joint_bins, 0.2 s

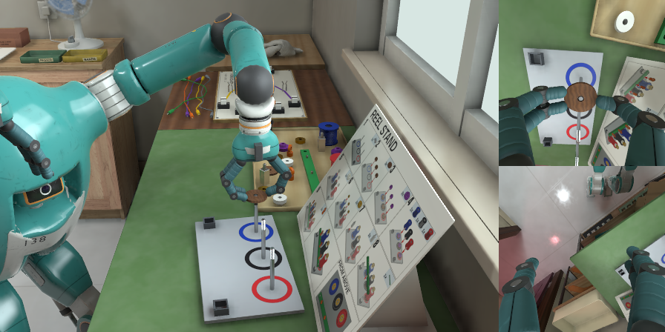R joints 163 85 -83 111 132 -111 -23, 379 -223 280, 0 0 -100, 0 100 0, 126, tips 0 -75 146, 12 74 147, -12 74 147. L joints 147 74 -103 101 -67 83 94, 531 206 96, 1 0 -100, 75 66 1, 38, tips 0 27 130, 12 -28 131, -12 -27 131. Torso joints 293. Base. Camera 1009 -551 628, -49 74 -46, 84 54 -2

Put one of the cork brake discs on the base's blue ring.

128 128 128 128 128 128 128 255 128 128 128 128 128 128 128 128 128 124 128 127 130 125 124 129 46 128 128 128 128 128 128 128 128 128 128 128 128 128
